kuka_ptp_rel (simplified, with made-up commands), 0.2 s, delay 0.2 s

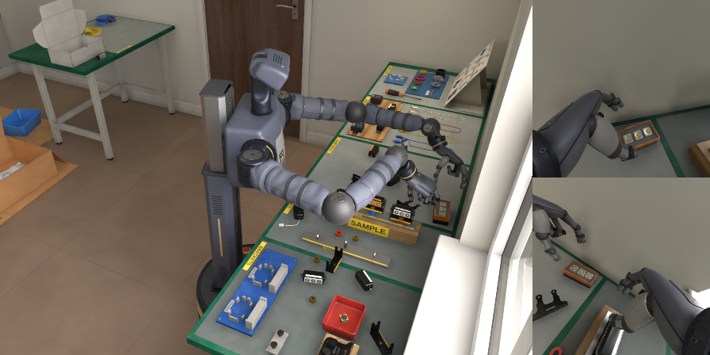R joints 90 32 -85 94 59 -73 77, 633 -82 162, 3 20 -98, 99 -14 0, 45, tips 15 17 124, 23 77 125, 7 77 126, -10 41 66, -21 39 59. L joints 78 23 -69 51 92 -50 22, 750 86 129, -8 -57 -82, -99 15 -1, 81, tips 15 1 124, 24 -95 126, 6 -95 126, -10 -40 66, -22 -39 60. Torso joints 566. Base. Camera 383 -1481 1208, -17 79 -58, 98 20 -1

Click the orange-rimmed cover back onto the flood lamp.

END
